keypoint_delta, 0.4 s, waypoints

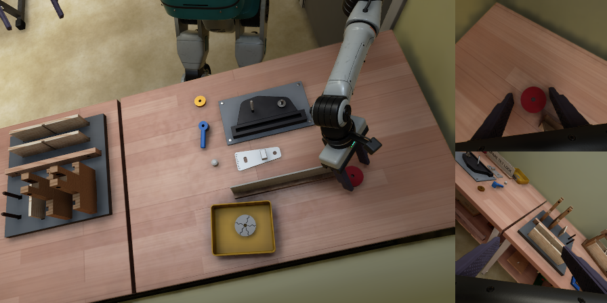R -639 632 654, 31 54 -78, -71 -42 -57, 128. L 214 835 226, 35 90 -26, -58 0 -81, 73. Base. Camera 867, -14 93 34, 99 14 0

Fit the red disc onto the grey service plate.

R500500500 L497514498523500533477499468 B500500500
